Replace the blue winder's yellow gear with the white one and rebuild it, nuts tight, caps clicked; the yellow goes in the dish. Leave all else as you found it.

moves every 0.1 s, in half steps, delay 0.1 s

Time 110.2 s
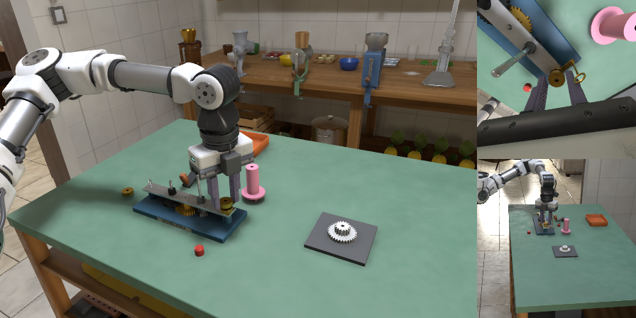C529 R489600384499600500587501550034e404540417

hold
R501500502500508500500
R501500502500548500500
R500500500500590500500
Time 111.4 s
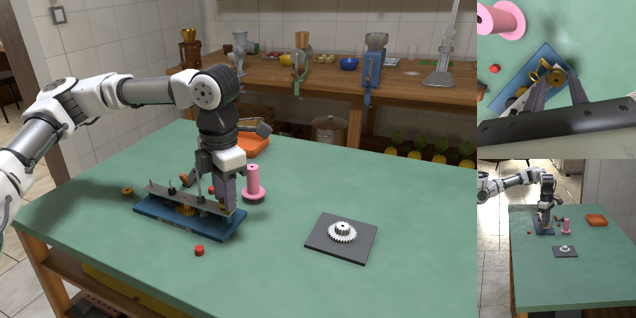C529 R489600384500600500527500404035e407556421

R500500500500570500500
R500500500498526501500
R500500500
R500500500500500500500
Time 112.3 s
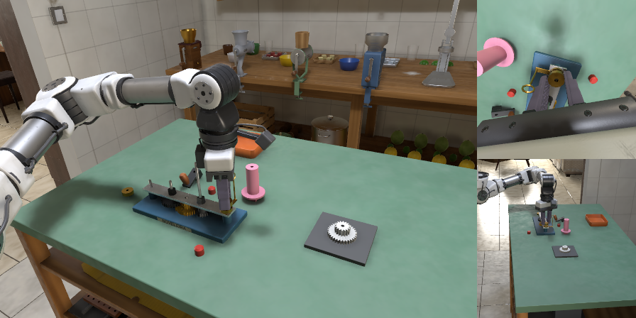C529 R489600384500600500496500400025e407556421

hold
R500500500500492500500
R500500500500452500500
R500500500502410499500
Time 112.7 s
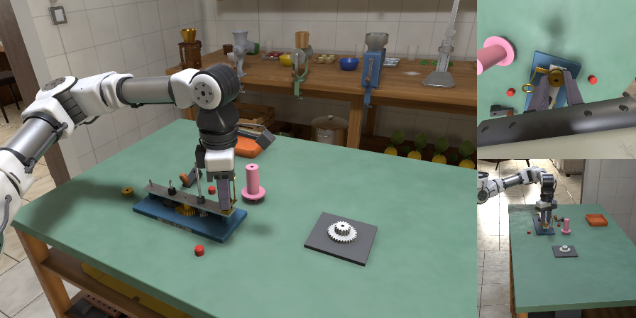C529 R489600384500600500510500401025e406554421

R500500500502388499500
R500500500502384499500
R500500500502384499500
R500500500502384499500e494464489
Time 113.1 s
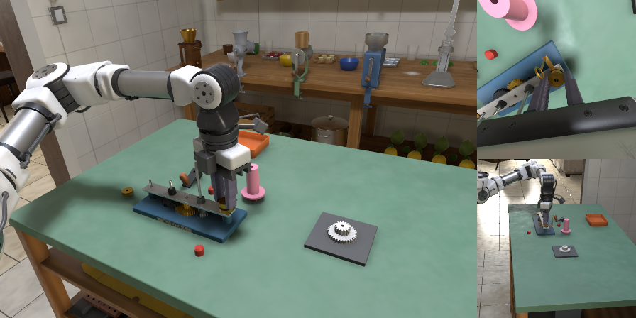C529 R489600384500600500580500440025e405546419

R500500500500384500500
R500500500500382500500e499494498
R500500500502382499500
R500500500502392499500e497480492
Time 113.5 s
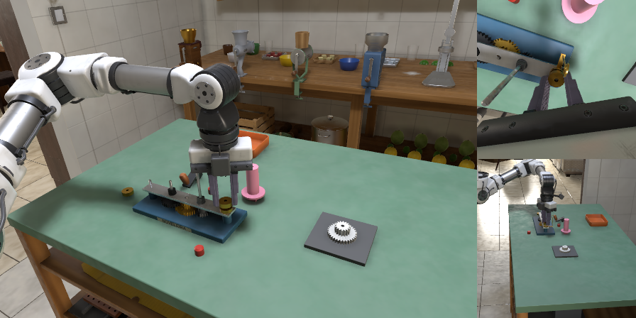C529 R489600384500600500598500521025e404542418

R500500500502432499500
R500500500500474500500
hold
hold
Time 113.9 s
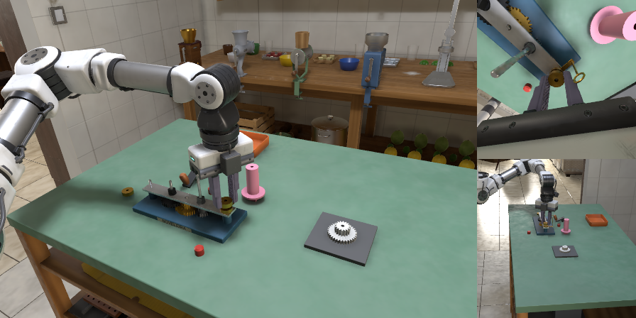C529 R489600384500600500587500550025e404540417

R499500498500500500510
hold
hold
hold
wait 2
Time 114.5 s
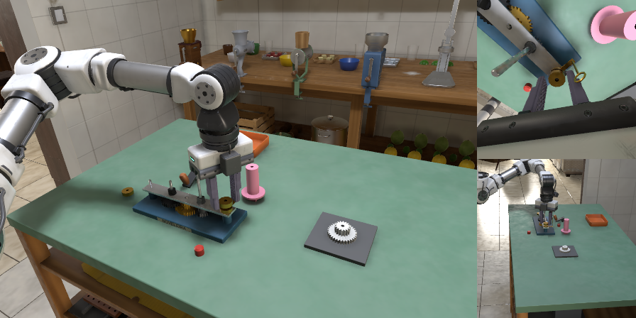C529 R489600384500600500587500550035e404539417

R501500502500526500500
R501500502500570500500
R500500500500602500500
R500500500500614500500
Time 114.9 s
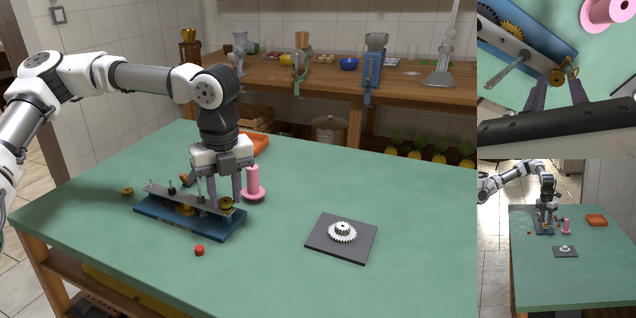C529 R489600384500600500600500509035e404544418

R500500500500618500500e507546514
R500502500500618500500
R500502500501616502500
R500500500501616502500
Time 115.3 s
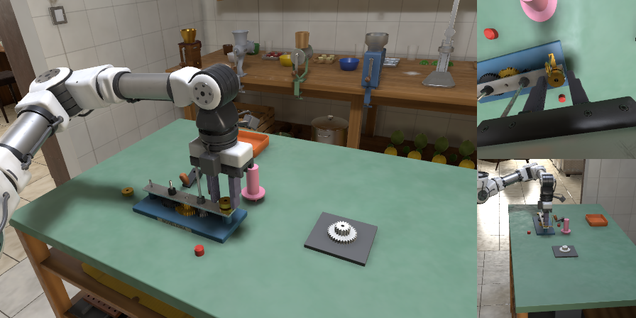C529 R489600384500600500572500431035e406552421

R500500500498616501500
R500500500498616501500e500504500
R500500500500592500500
R500498500500546500500
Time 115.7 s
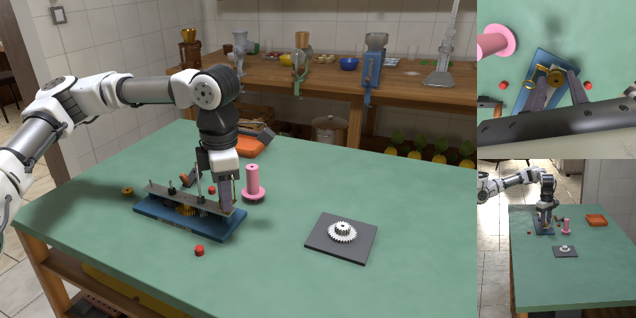C529 R489600384500600500502500400035e406555421

R500500500500512500500
hold
hold
R500500500500500500465
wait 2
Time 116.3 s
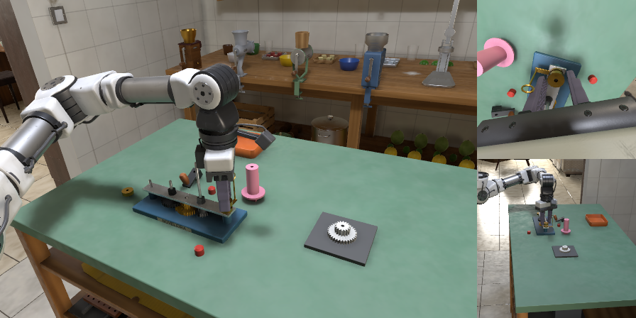C529 R489600384500600500496500400035e406555421

hold
hold
hold
R499500498500474500500
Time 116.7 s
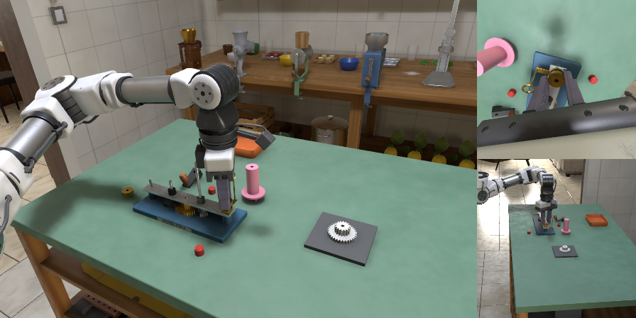C529 R489600384500600500496500400026e406555421

R499500498500430500500
R499500498500396500500
R500500500500384500500
R500500500500382500500
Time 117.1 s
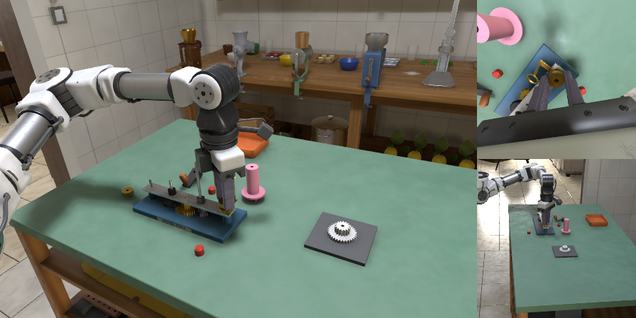C529 R489600384500600500557500418026e405549420

R499500498500384500500
R499500498500384500500e495470491
R499500498502384499500e500498500
R500500500502384499500
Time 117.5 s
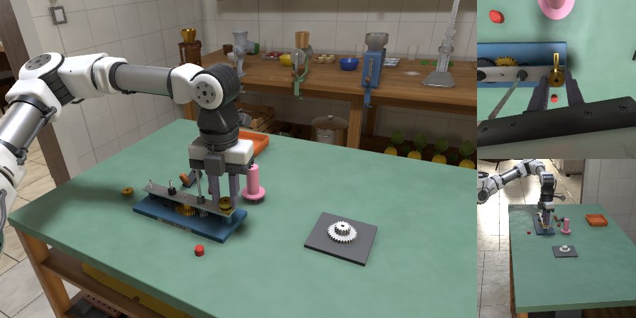C529 R489600384500600500599500489026e404543418

R500500500499384498500e498504501
R500500500499408498500e499512504
R500500500500452500500
hold
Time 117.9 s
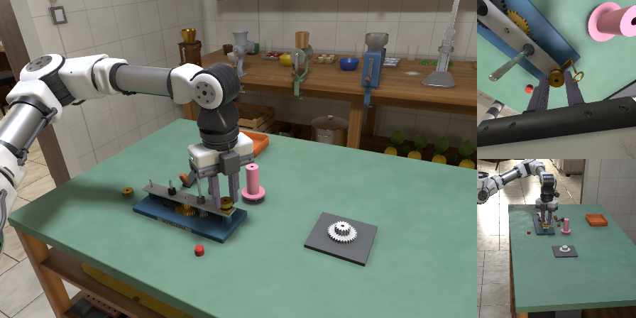C529 R489600384500600500587501550026e404543418

hold
hold
R500500500500500500510
R500500500502500499509
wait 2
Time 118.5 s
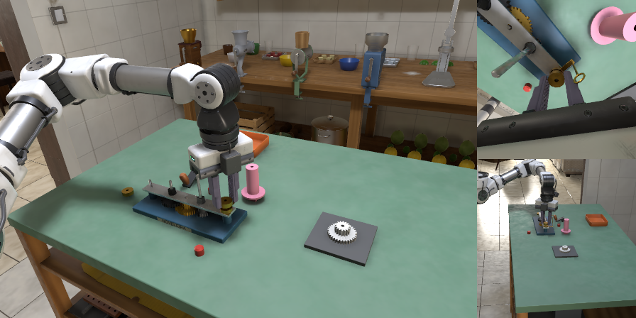C529 R489600384500600500586500550027e405543418

hold
R500500500
R500500500500526500500
R500500500498572501500
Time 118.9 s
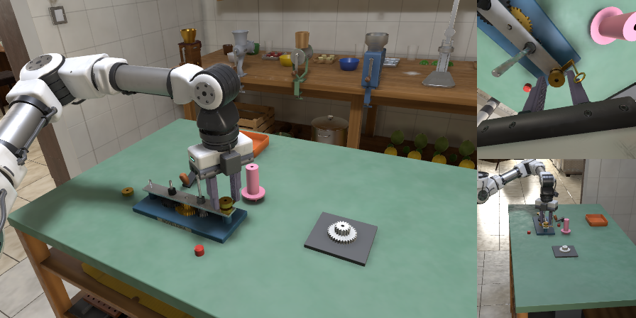C529 R489600384500600501590500544035e405544418

R500500500498604501500
R500500500500614500500e508544512
R499500498500616500500
R500502500500618500500
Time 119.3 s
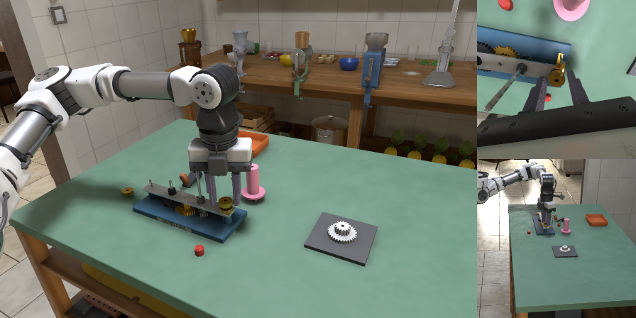C529 R489600384500600500594500467035e406552421

R500502500500618500500
R500500500501616502500e503506501
R500500500501616502500e502498499
R500500500500616500500
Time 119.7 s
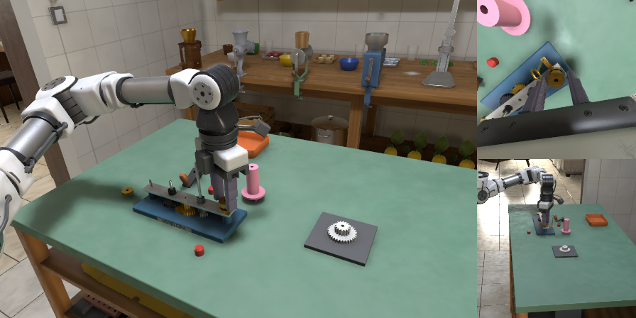C529 R489600384500600501537501407035e407555421

R500500500498592501500e500502500
R500500500498546501500
R500498500500512500500
R500500500
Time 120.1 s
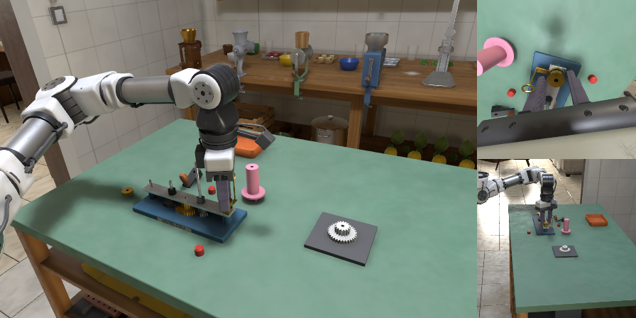C529 R489600384500600500496500400035e406555421

hold
R500500500500500500465
hold
hold
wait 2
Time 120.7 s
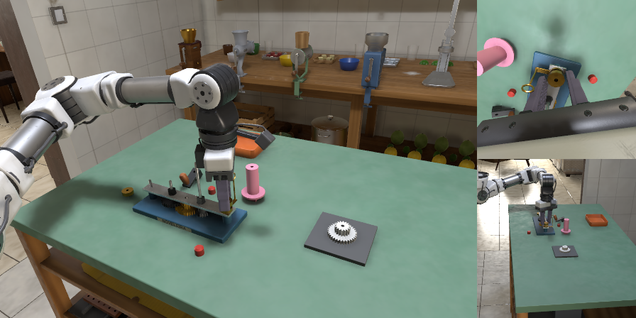C529 R489600384500600500496500400027e406555421

hold
R500500500500474500500
R500500500500428500500
R500500500500396500500
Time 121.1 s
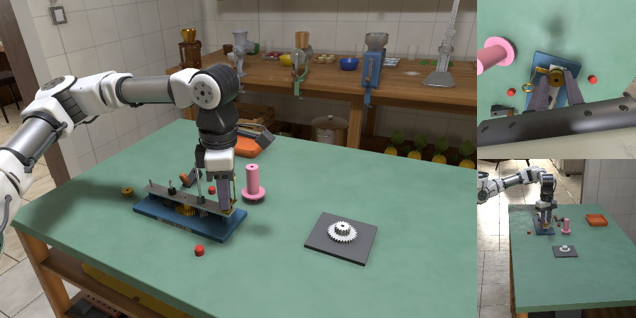C529 R489600384500600500510500400027e406553421

R500500500500386500500
R500500500500384500500
R500500500502382499500e494464489
R500500500502382499500
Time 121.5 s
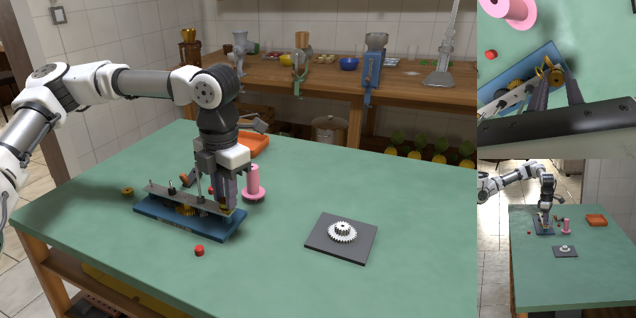C529 R489600384500600500580500440027e405545419

R500500500502384499500e499488496
R500500500500384500500e499494498
R500500500500384500500e498484494
R500500500500408500500e499490496
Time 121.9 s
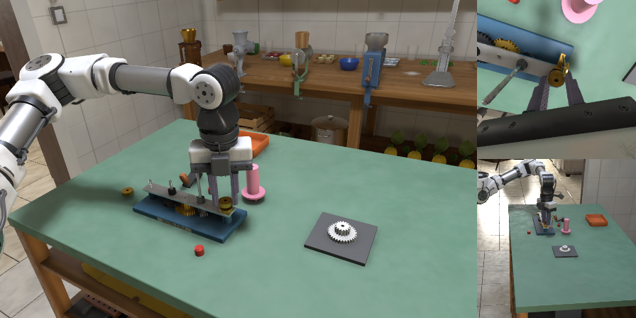C529 R489600384500600500598500521027e404541417

R500500500500454500500
hold
hold
R500500500502500499510
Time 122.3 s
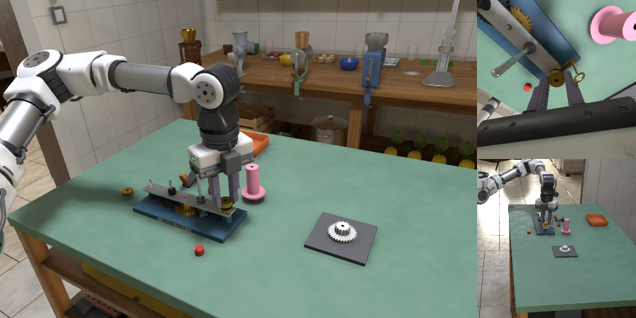C529 R489600384500600500587501550027e404541417

R500500500500500500508
R500500500500500500500
hold
R500500500500508500500
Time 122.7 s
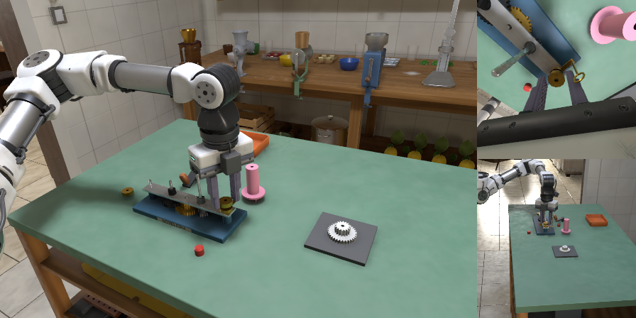C529 R489600384500600500587500550037e404541417

R500500500500548500500
R500500500500590500500
R500500500500612500500e507544514
R500500500500616500500
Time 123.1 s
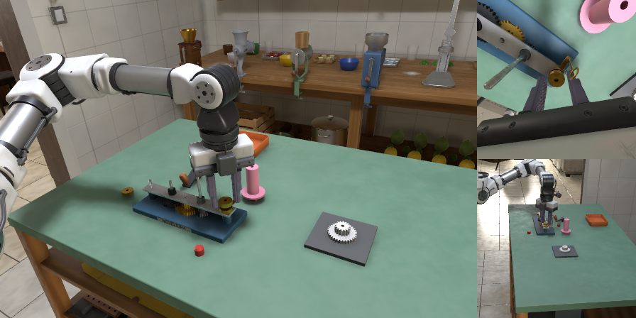C529 R489600384500600500600500509035e405547419

R500502500498616501500
R500500500500616500500
R500500500500616500500
R500500500501616502500e505514502
